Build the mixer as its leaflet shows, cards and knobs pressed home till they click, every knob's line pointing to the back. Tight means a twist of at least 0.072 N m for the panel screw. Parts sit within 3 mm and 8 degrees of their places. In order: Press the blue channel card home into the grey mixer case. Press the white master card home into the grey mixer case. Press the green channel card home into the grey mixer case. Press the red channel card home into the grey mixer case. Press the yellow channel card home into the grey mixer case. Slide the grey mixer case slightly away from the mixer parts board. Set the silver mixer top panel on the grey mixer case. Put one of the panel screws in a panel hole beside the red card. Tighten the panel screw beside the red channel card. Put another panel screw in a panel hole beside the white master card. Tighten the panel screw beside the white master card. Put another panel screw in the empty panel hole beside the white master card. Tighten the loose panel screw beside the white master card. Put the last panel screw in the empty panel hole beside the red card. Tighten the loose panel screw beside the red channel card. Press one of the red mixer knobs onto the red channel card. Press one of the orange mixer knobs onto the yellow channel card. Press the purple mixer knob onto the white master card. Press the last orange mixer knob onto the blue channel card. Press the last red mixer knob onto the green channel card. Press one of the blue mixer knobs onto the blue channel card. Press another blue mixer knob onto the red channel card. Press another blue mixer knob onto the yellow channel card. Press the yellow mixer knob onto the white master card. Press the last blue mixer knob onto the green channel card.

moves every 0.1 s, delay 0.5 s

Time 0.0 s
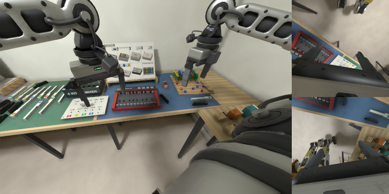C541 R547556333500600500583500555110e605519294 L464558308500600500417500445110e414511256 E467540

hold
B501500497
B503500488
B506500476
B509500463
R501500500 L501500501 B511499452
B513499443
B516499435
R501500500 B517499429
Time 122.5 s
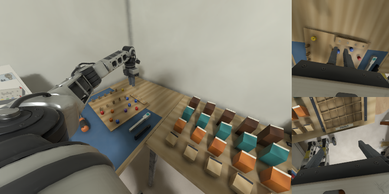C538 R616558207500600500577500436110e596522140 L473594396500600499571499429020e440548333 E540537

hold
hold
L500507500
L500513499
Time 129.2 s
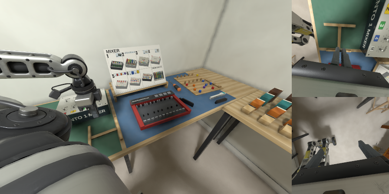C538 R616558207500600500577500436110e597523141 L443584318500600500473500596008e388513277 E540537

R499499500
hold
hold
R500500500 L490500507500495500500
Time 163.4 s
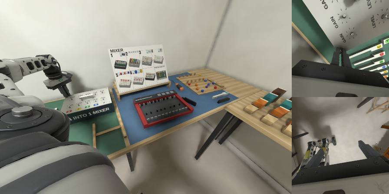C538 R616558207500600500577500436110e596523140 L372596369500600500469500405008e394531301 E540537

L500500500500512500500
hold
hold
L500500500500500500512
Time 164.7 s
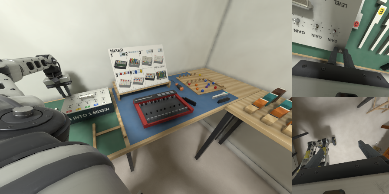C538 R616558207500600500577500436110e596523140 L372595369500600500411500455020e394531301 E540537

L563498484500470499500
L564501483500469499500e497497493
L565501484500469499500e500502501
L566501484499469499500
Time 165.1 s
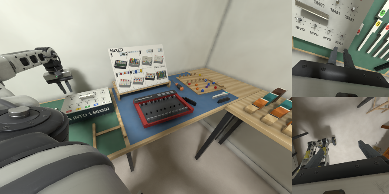C538 R616558207500600500577500436110e596523140 L384586367500600500422500438020e390527295 E540537

L565501485499469499500
L565501487500468499500
L566500491500467499500
L566500494500467500500
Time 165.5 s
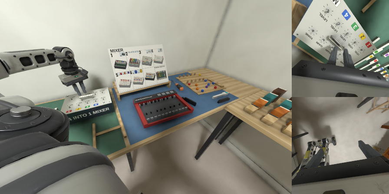C538 R616558207500600500577500436110e596523140 L411586360500600501456500410020e389525291 E540537

L566501498499467500500
L566500501500467499500
L564500504500467499500
L560500506500469500500
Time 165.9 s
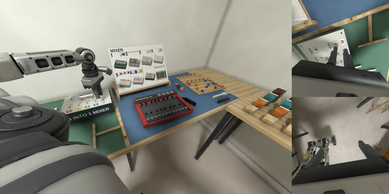C538 R616558207500600500577500436110e596523140 L439586354500600500501500400020e393528299 E540537

L550500507500474500500e539517529
L536500505500481500500e529508519
L520500503500489500500
L508500501
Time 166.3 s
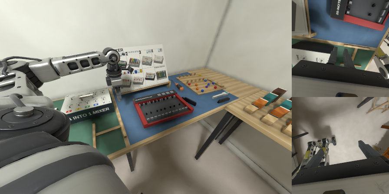C538 R616558207500600500577500436110e596523140 L467586354500600500547500412020e406538316 E540537

hold
hold
B501500500
B505500497
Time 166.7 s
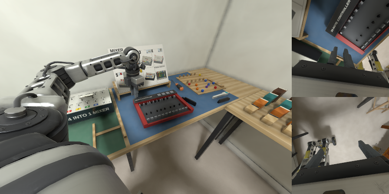C538 R616558207500600500577500436110e596523140 L483586357500600500570500429020e419543325 E540537

B512500493
B522500488
L501501501500500500500 B531499482
B539499477
B547499473
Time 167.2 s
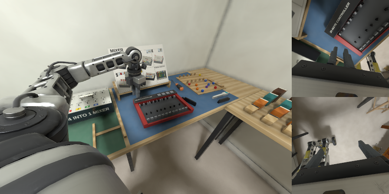C538 R616558207500600500577500436110e596523140 L483585357500600500571500429020e420543325 E540537

L501500500 B553499470
B559498467
B563498464
R500500499 L501500500 B567498461
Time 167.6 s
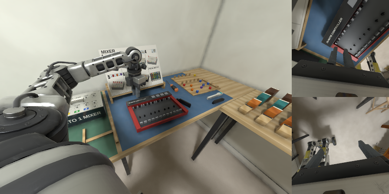C538 R616558207500600500577500436110e595523140 L483586357500600500570500429020e417543323 E540537

B569497460
B571497459
R501501500 B571497460
B569498460
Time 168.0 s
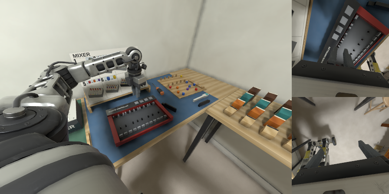C538 R616558207500600500577500436110e596523140 L484585357500600500570500429020e420543326 E540537

B567498462
B563498463
B559498466
B553498470
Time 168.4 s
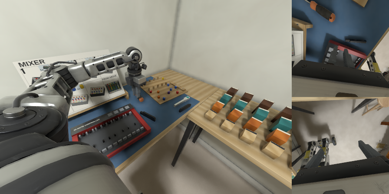C538 R616558207500600500577500436110e596523140 L484586357500600500570500429020e420543326 E540537

B546499474
B538499478
B531499482
L498499499 B522500487
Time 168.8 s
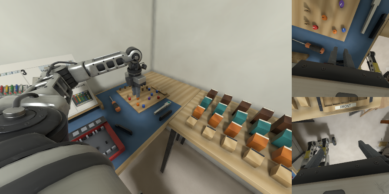C538 R616558207500600500577500436110e596523140 L483586357500600500571500429020e420543325 E540537

R500500500 B513500492
hold
hold
L500500500
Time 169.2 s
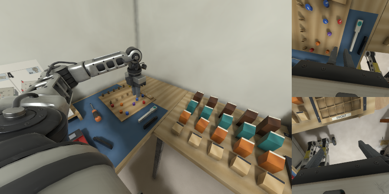C538 R616558207500600500577500436110e596523140 L483586357500600500571500429020e420543325 E540537

hold
hold
hold
L503500513
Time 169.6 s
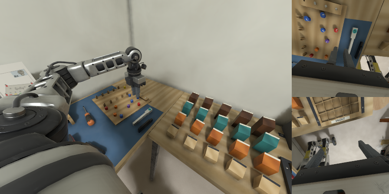C538 R616558207500600500577500436110e596523140 L483585357500600500571500429020e420543325 E540537

L506500530
L509500548500499500500
L511501559
L511503559
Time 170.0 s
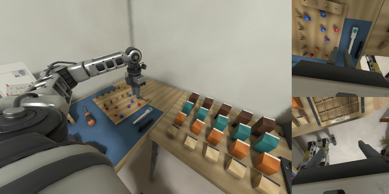C538 R616558207500600500577500436110e596523140 L483586357500600500571500429020e420543325 E540537

L510504553
L508512539
L505524523
L501533510
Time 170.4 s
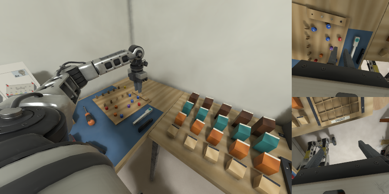C538 R616558207500600500577500436110e596523140 L486585372500600499571499430020e427545329 E540537

L500535503501499500500
L500532501
L500527500
L500518500
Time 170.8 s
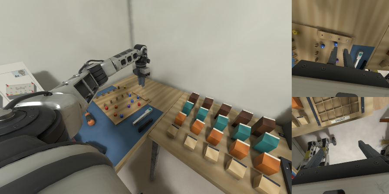C538 R616558207500600500577500436110e596523140 L490589391500600499571499430020e446544334 E540537

hold
hold
hold
L499507500
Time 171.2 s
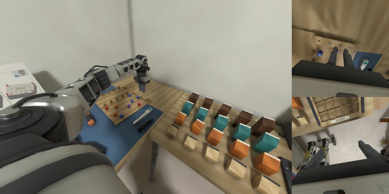C538 R616558207500600500577500436110e596523140 L490605393500600500572500430020e448550334 E540537

L499513500
L499515500
L500511500
L500506500
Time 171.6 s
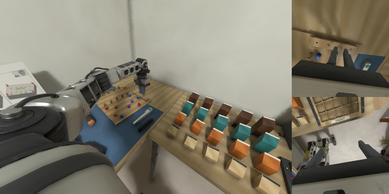C538 R616558207500600500577500436110e596523140 L490607393500600500572500430020e449551334 E540537

hold
L500501500500500500480
hold
hold
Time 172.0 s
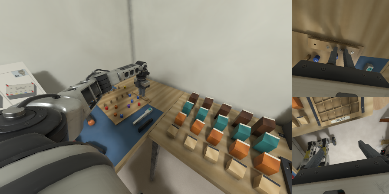C538 R616558207500600500577500436110e596523140 L490611393500600500572500430020e449553333 E540537

hold
hold
hold
L500491500500498500500
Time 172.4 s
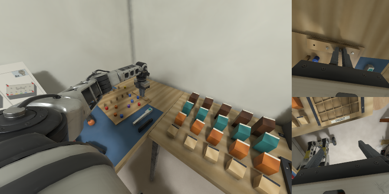C538 R616558207500600500577500436110e596523140 L490612393500600500572500430009e449553333 E540537

L500480500500493500500
L500464500500480500500
L499454499500466500500
L497448495500456500500
L493451489500452500500
L484467475499455500500
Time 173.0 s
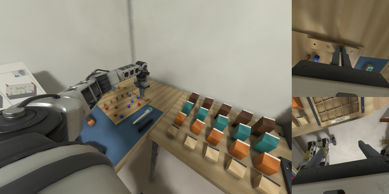C538 R616558207500600500577500436110e596523140 L490610392500600500573500432008e449553333 E540537

L475485462499459500500
L469496453499460500500
L467499448499460500500
L466500445499459500500
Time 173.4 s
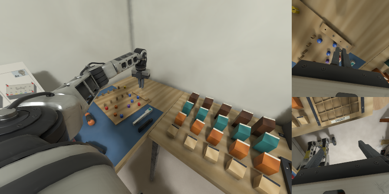C538 R616558207500600500577500436110e596523140 L489590391500600501597500478008e446546334 E540537

L466501444499459500500
L465501444499459499500
L465501444498459499500
L465501444498459500500e459466451
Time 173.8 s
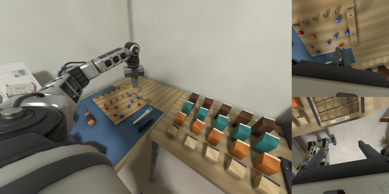C538 R616558207500600500577500436110e596523140 L478584375500600501593500538008e428545329 E540537

L466501444499459500500e465468446
L467501446499461499500
L469501449499463499500
L476500460499470500500
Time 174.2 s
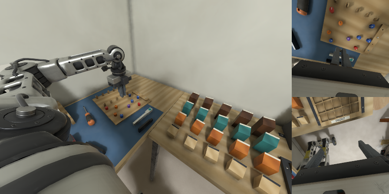C538 R616558207500600500577500436110e596523140 L463583351500600501555499584008e405538315 E540537

L484500472499479500500
L491501486499489500500
L496501495
hold
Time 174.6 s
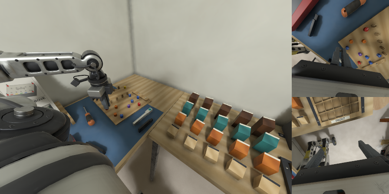C538 R616558207500600500577500436110e596523140 L447584326500600501493499600008e388521286 E540537

L500500500500500500500
hold
B495500505
B485500517
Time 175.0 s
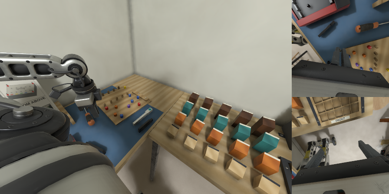C538 R616558207500600500577500436110e596523140 L443584318500600500473500596008e386517276 E540537

B472499532
R498499499 L498499499 B460498547
R499500500 L498499499 B450497558
B443497567
R500500500 L499500499 B438496572
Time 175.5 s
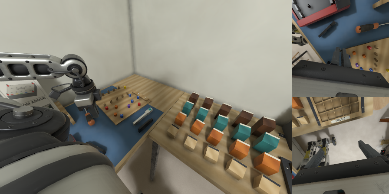C538 R616558207500600500577500436110e596523140 L443584318500600500473500596008e386516275 E540537

L499500499500499500500 B437496573
R500500500 B439496571
L501500500500500500500 B444497566
B451497557
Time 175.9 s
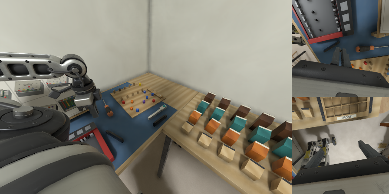C538 R616558207500600500577500436110e596523141 L442584318500600500473500596008e382516270 E540537

R501500500 L501500500 B461498545
B473499532
L502500501 B487500517
R501501500
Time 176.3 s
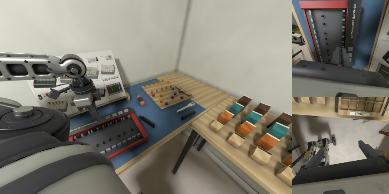C538 R616558207500600500577500436110e597524141 L442584318500600500472500596008e386516275 E540537

L502500502
hold
hold
hold
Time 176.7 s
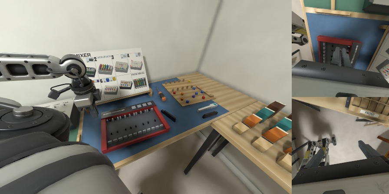C537 R616558207500600500577500436110e597524141 L443584318501600500473500596008e386516275 E540537

hold
L489500502500495500500
L477500505500490500500
L462500508500484500500
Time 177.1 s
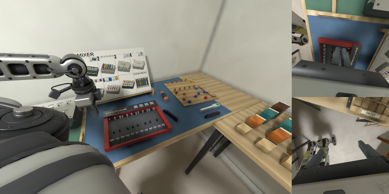C538 R616558207500600500577500436110e596523140 L443584318500600500473500596008e386516275 E540537

L451500511500478500500
L443500512500475500500e500496472
L442500512500475501500e500499480
L447503511500477501500e500500488
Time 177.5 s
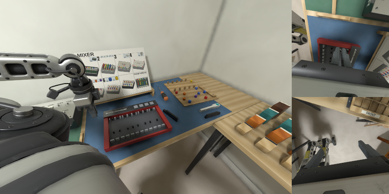C538 R616558207500600500577500436110e596523140 L438584319500600500466500594008e386515271 E540537

L457506510500481501500e500500495
L473511506501488501500
L488515502500495501500
L497511501
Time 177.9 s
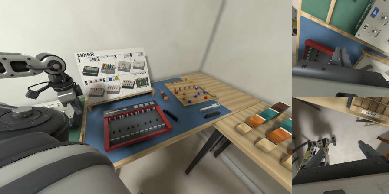C538 R616558207500600500577500436110e596523140 L418584323501600500440501580008e385513262 E540537

L500504501500500500500
L501500500
hold
L501501500
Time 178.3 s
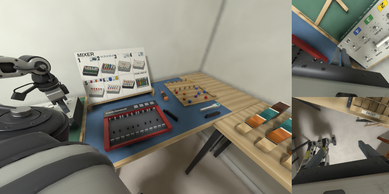C538 R616558207500600500577500436110e596523140 L403588327500600500423500563008e385513259 E540537

L501507501
L501513501
L500514501
L500510500500504500500
